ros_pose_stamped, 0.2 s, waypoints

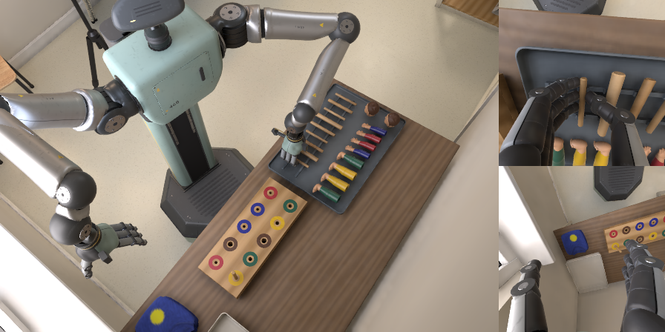R 431 -441 463, 0 0 -100, 0 100 0, 126, tips 0 -75 145, 23 74 147, 0 74 147, -23 74 147. L 376 239 23, 5 -4 -100, -21 98 -5, 6, tips 0 13 145, 23 -11 146, 0 -10 147, -23 -10 146. Base. Camera 882 -292 1454, -37 24 -90, 64 76 -6
right_pose: {position: {x: 0.4312, y: -0.4406, z: 0.4625}, orientation: {x: 0.000, y: -1.000, z: 0.000, w: 0.001}}
right_gripper: {position: 0.1261}
right_thumb: {thumb_x: 0.0000, thumb_y: -0.0753, thumb_z: 0.1451}
right_index: {index_x: 0.0230, index_y: 0.0737, index_z: 0.1467}
right_middle: {middle_x: 0.0000, middle_y: 0.0737, middle_z: 0.1467}
right_ring: {ring_x: -0.0230, ring_y: 0.0737, ring_z: 0.1467}
left_pose: {position: {x: 0.3764, y: 0.2393, z: 0.0230}, orientation: {x: -0.109, y: 0.994, z: -0.023, w: 0.025}}
left_gripper: {position: 0.0056}
left_thumb: {thumb_x: 0.0000, thumb_y: 0.0131, thumb_z: 0.1450}
left_index: {index_x: 0.0230, index_y: -0.0107, index_z: 0.1465}
left_middle: {middle_x: 0.0000, middle_y: -0.0102, middle_z: 0.1465}
left_ring: {ring_x: -0.0230, ring_y: -0.0098, ring_z: 0.1464}
base: {forward: 0.0000, left: 0.0000, turn_left: 0.000}

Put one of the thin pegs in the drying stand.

right_pose: {position: {x: 0.4309, y: -0.4407, z: 0.4626}, orientation: {x: 0.000, y: -1.000, z: -0.001, w: 0.001}}
right_index: {index_x: 0.0230, index_y: 0.0736, index_z: 0.1468}
right_middle: {middle_x: 0.0000, middle_y: 0.0736, middle_z: 0.1468}
right_ring: {ring_x: -0.0230, ring_y: 0.0736, ring_z: 0.1468}
left_pose: {position: {x: 0.3760, y: 0.2391, z: 0.0284}, orientation: {x: -0.109, y: 0.993, z: -0.024, w: 0.025}}
left_gripper: {position: 0.0000}
left_thumb: {thumb_x: 0.0000, thumb_y: 0.0008, thumb_z: 0.1405}
left_index: {index_x: 0.0230, index_y: -0.0057, index_z: 0.1445}
left_middle: {middle_x: 0.0000, middle_y: -0.0052, middle_z: 0.1449}
left_ring: {ring_x: -0.0230, ring_y: -0.0049, ring_z: 0.1450}
base: {forward: 0.0001, left: -0.0002, turn_left: 0.000}
